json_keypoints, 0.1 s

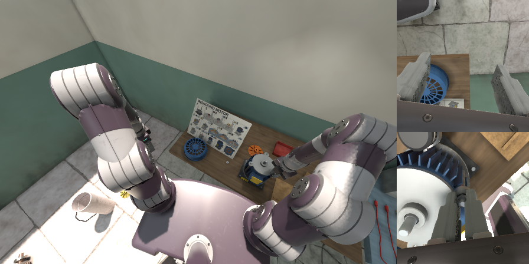R 336 -315 198, 0 0 -100, -81 -58 0, 12. L 269 378 298, 1 0 -100, 47 88 0, 80. Base. Camera 11 20 914, 55 16 -82, 27 -96 0
{"right": {"points": [336.3, -314.4, 317.6, 349.3, -305.3, 197.6, 323.5, -323.9, 197.6]}, "left": {"points": [268.4, 378.0, 417.5, 292.8, 422.0, 297.7, 245.7, 333.8, 297.4]}, "base": [0.0, 0.0, 0.000]}

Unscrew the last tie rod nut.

{"right": {"points": [336.4, -314.6, 317.9, 343.2, -307.4, 197.9, 329.6, -322.1, 197.9]}, "left": {"points": [268.3, 378.0, 417.5, 292.8, 422.0, 297.7, 245.6, 333.8, 297.4]}}
